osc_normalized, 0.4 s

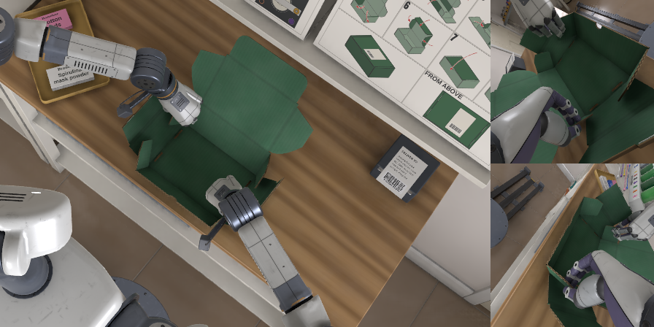R 438 -133 927, 20 -30 -93, 18 95 -26, 1, tips 16 36 124, 24 53 125, 7 52 125, -10 40 59, -21 40 53. L 551 111 935, 25 24 -94, 2 97 26, 1, tips 15 -34 124, 23 -49 124, 6 -51 125, -10 -40 59, -21 -40 53. Base. Camera 64 -320 2385, 31 15 -94, 60 -80 7

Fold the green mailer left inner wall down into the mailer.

[0.044, 0.021, -0.024, 0.058, 0.066, 0.076, 1.00, 0.000, 0.000, 0.000, 0.000, 0.000, 0.000, 0.000, 0.000, 0.000, -0.005, 0.004, -0.008, -0.002, 0.007, -0.004, -0.054, -0.013, -0.022, -0.020, 0.000, 0.047, 1.00, 0.000, 0.000, 0.000, -0.002, 0.007, 0.001, 0.000, 0.000, 0.000, 0.001, -0.005, -0.007, -0.003, -0.006, -0.014, 0.000, 0.000, 0.000]
